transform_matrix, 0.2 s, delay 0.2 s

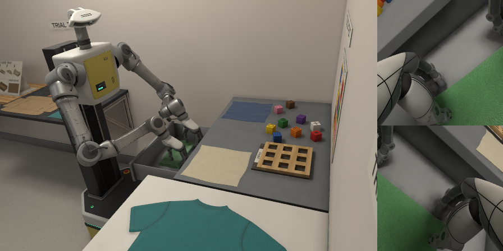R 560 -80 689, -12 -1 -99, 99 9 -12, 42, tips 14 22 134, 25 80 135, 7 80 135, -11 81 131. L 561 101 684, -12 1 -99, -99 9 12, 43, tips 14 -21 134, 25 -81 135, 6 -80 135, -11 -81 131. Base. Camera 1200 -1124 1528, -41 78 -47, 91 41 -11
right matrix: -0.093 0.989 -0.117 0.560 0.996 0.092 -0.010 -0.080 0.001 -0.117 -0.993 0.689; gripper: 0.042; thumb: 0.014 0.022 0.134; index: 0.025 0.080 0.135; middle: 0.007 0.080 0.135; ring: -0.011 0.081 0.131
left matrix: -0.086 -0.990 -0.115 0.561 -0.996 0.086 0.009 0.101 0.001 0.116 -0.993 0.684; gripper: 0.043; thumb: 0.014 -0.021 0.134; index: 0.025 -0.081 0.135; middle: 0.006 -0.080 0.135; ring: -0.011 -0.081 0.131
base: 0.000 0.000 0.000

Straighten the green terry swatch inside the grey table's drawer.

right matrix: -0.092 0.989 -0.114 0.560 0.996 0.092 -0.009 -0.080 0.002 -0.114 -0.993 0.678; thumb: 0.013 0.022 0.134; ring: -0.011 0.080 0.131
left matrix: -0.085 -0.990 -0.113 0.562 -0.996 0.085 0.009 0.101 0.001 0.113 -0.994 0.678; thumb: 0.013 -0.021 0.134; index: 0.024 -0.081 0.135; ring: -0.011 -0.080 0.131
